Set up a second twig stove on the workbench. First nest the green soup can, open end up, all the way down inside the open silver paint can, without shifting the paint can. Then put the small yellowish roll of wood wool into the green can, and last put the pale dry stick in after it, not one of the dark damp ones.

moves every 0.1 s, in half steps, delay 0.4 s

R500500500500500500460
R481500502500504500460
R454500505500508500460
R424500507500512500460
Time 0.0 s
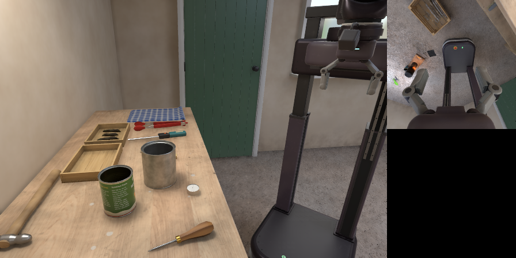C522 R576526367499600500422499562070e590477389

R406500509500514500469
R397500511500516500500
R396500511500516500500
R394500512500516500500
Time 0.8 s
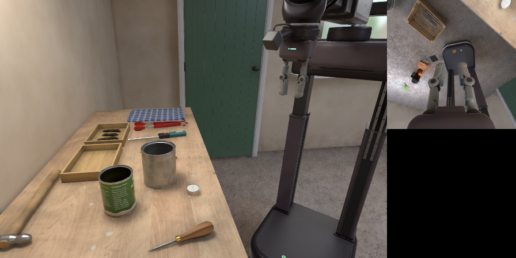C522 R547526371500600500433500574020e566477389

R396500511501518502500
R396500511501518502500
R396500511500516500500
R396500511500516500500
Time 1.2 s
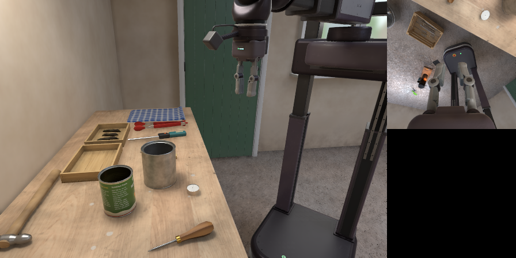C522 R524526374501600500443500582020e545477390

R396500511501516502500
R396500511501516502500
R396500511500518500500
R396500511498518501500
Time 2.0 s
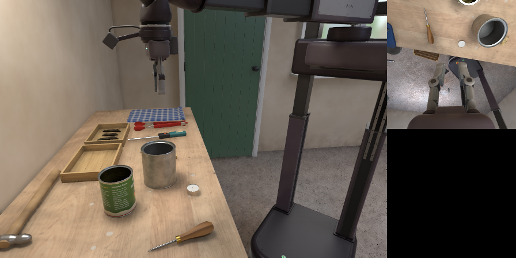C522 R477526380500600500467500594020e502477392

R429500508500512500500
R456500504500508500500
hold
R500500500
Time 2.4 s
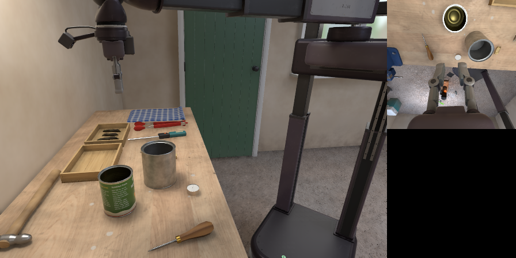C522 R454526382500600500478500598020e479477394

hold
R500500500
R500504500
R500510500e500510500
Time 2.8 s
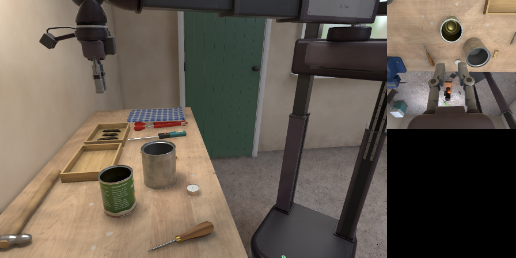C522 R447526383500600500483500599020e469477394

R500520500e500522500
R500532500e500532500
R500544500e500540500
R500552500e500544500
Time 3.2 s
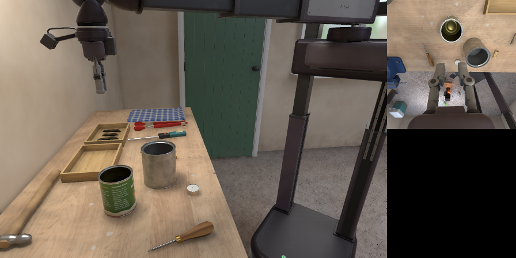C522 R447526383500600500483500599020e469477394

R500556500e500544500
R500556500e500544500
R500558500e500544500
R500556500e500544500
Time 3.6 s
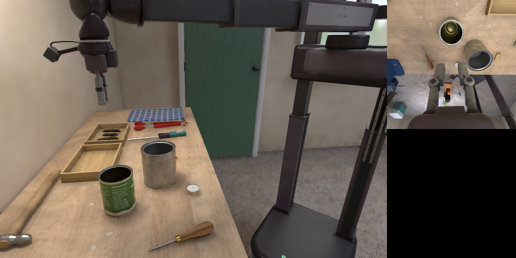C522 R447534383500600500483500599020e469484394

R500556500e500544500
R500558500e500542500
R500558500e499544498
R500556500e499544498
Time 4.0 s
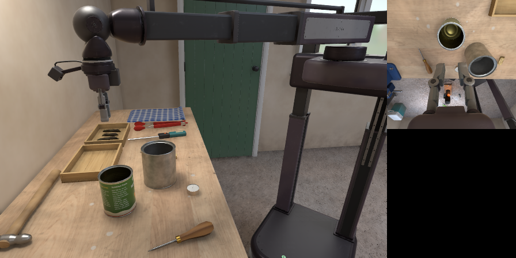C522 R447544383500600500483500599020e469494395

R500558500e499544498
R500556500e500544500
R500556500e500544500
R500556500e499544498
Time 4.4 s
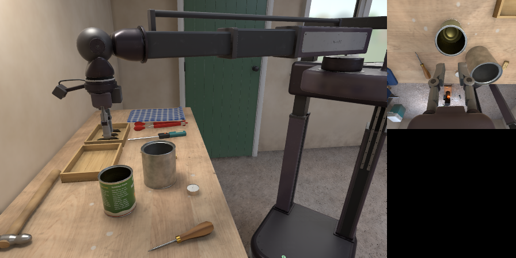C522 R447554383500600500483500599020e469504395

R500556500e499544498
R500556500e499542498
R500554500e499544498
R500546500e500544500
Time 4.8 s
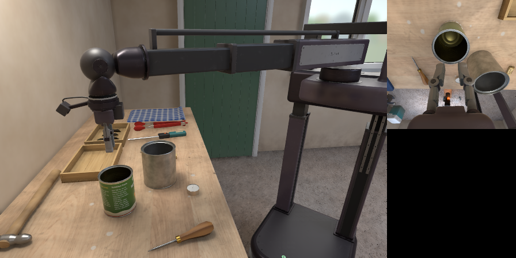C522 R447564383500600500483500599020e469514395

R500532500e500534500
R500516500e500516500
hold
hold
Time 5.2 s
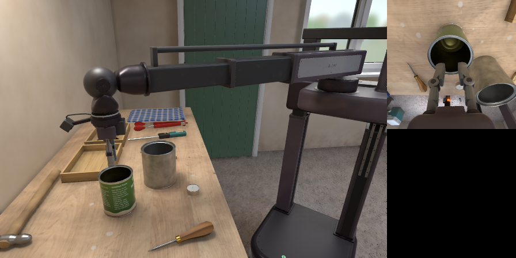C522 R447574383500600500483500599020e469524395

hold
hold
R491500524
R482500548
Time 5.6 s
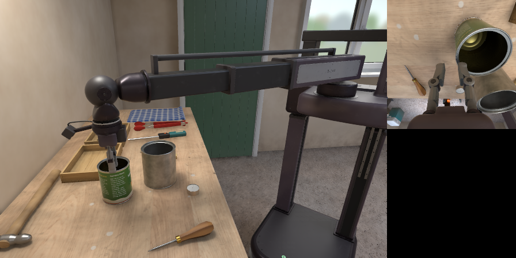C522 R447577383500600500483500599020e469528395

R478498558
R480500553
R490500531
R496500511
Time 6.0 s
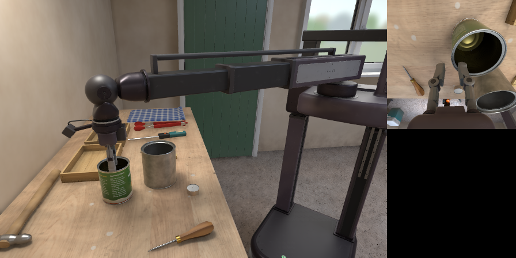C522 R445577387500600500483500599020e469528396

hold
hold
hold
R500510500e502510499
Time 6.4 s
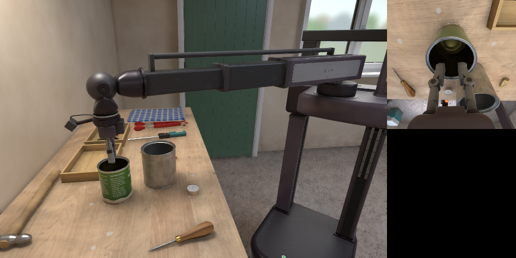C522 R442577396500600500483500599020e466528406

R500526500e500526500
R500542500e500538500
R500552500e500544500
R500556500e500544500
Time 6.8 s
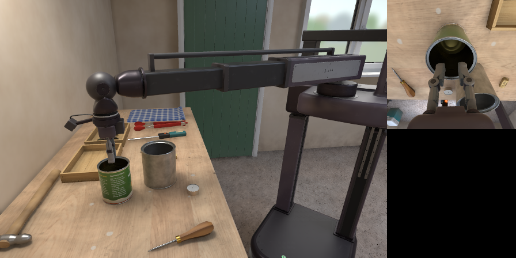C522 R442577396500600500483500599020e465528406

R500556500e499544498
R500550500e499544498
R500538500e500538500
hold
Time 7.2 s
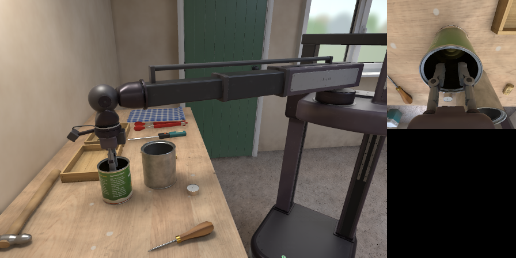C522 R442586396500600500483500599020e465536406

hold
R500498500
hold
hold
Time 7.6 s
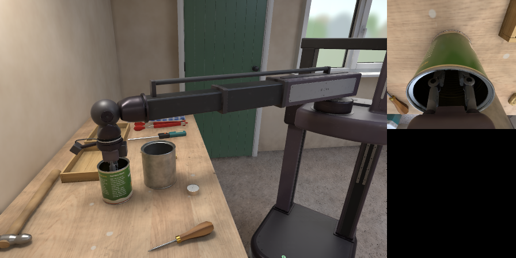C522 R442594396500600500483500599020e465545406

R500500500500500500538
hold
hold
hold
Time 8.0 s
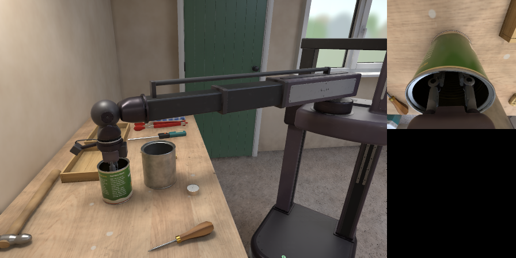C522 R442595396500600500483500599020e465546406

hold
hold
hold
hold
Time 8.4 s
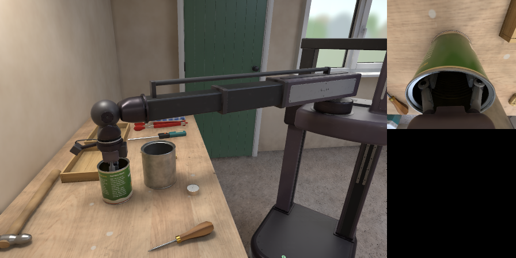C522 R442595396500600500483500599048e465546406

R500496500
R500486500e502486499
R500472500e502472499
R502458499e502462499
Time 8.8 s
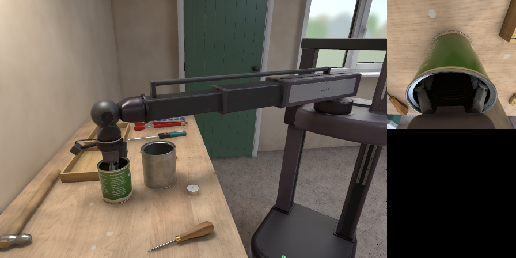C522 R442595396500600500483500599052e465546406

R502448499e500456500
R500442500e500456500
R498444501e500456500
R500442500e500456500
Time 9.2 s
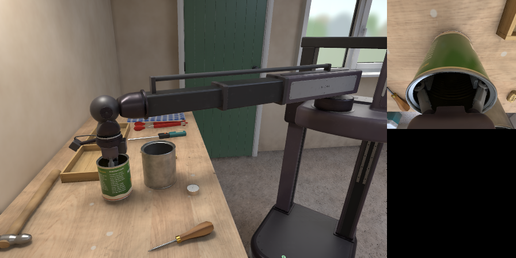C522 R442592396500600500483500599052e465543406

R500442500e500458500
R500442500e500458500
R500444500e500456500
R500444500e500458500
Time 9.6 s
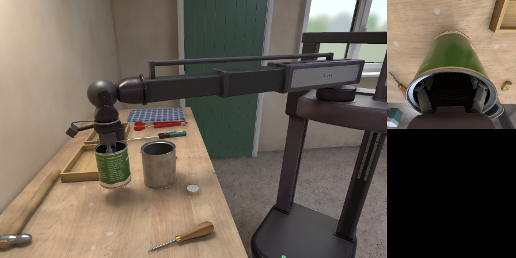C522 R442580396500600500483500599052e465533406

R500444500e500456500
R500450500e500456500
R500462500e500462500
R500478500e500480500
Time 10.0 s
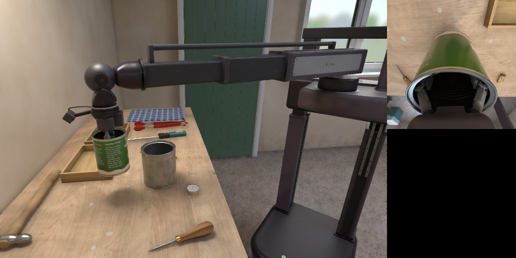C522 R442570396500600500483500599052e465523406

hold
R500502500
hold
hold
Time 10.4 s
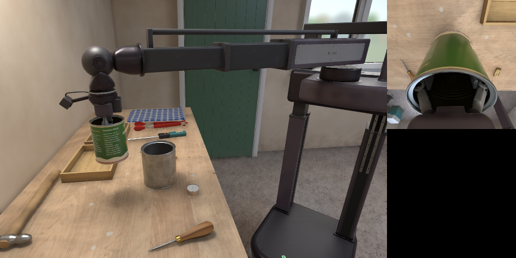C522 R442562396500600500483500599052e465513406

R524500515
R550500533
R571498547
R581498554
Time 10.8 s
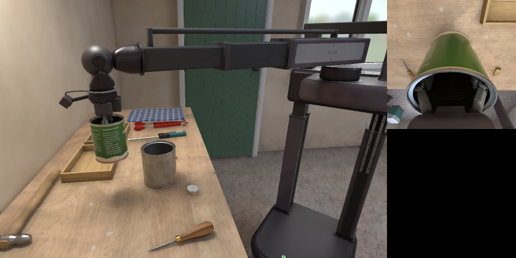C522 R442562396500600500483500599052e465513406

R584500557
R582500556
R569500546
R550500534
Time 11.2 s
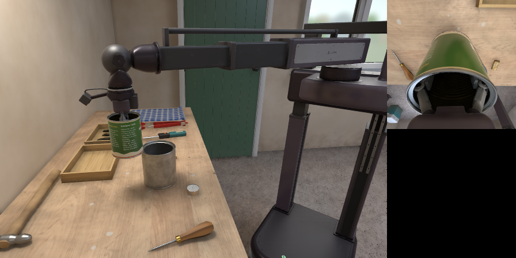C522 R452562402500600500483500599052e475513412

R525500517
hold
R500500500
hold
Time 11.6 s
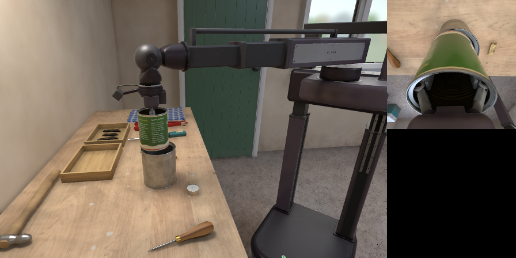C522 R471562414500600500483500599052e493513423

hold
hold
R496500500
R491500500
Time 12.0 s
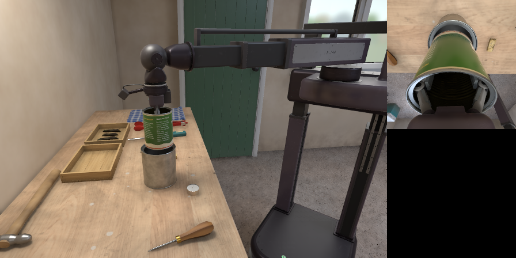C522 R473562416500600500483500599052e496513425

R492500501
hold
hold
hold
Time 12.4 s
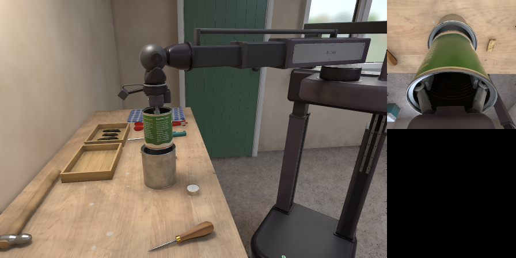C522 R472562416500600500483500599052e496513425

hold
R501500502
R503500501
R502500499
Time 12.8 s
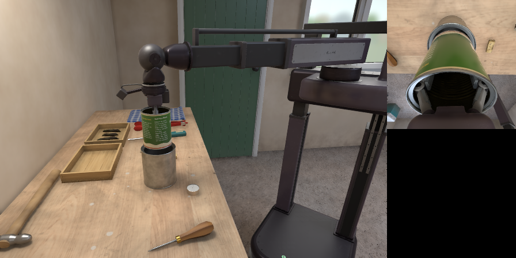C522 R471562416500600500483500599052e495513425

hold
hold
hold
R500502500
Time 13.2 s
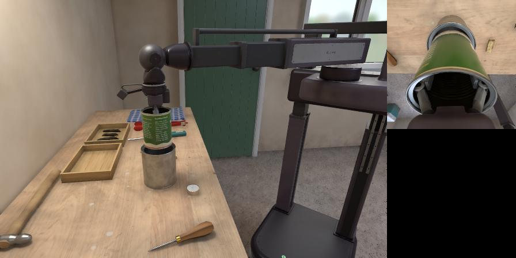C522 R471562416500600500483500599052e495513425

R500512500e500512500
R500528500e500528500
R500542500e500540500
R500552500e500544500
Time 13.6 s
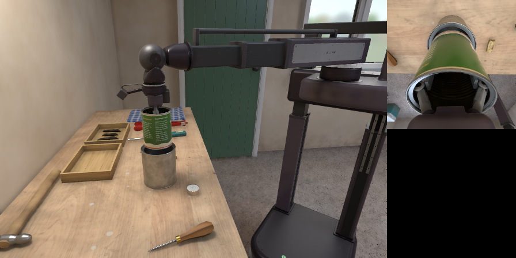C522 R472562416500600500483500599052e495513425

R500556500e499544498
R500556500e499544498
R500556500e499542498
R500556500e499542498
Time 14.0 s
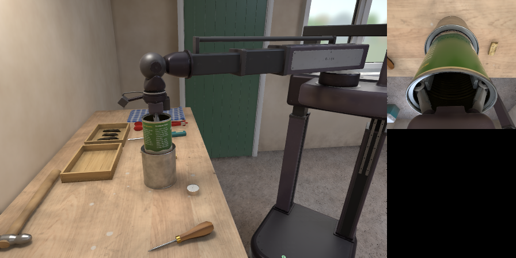C522 R472568416500600500483500599052e495518425

R500556500e500544500
R500556500e499544498
R500556500e499542498
R500554500e499542498
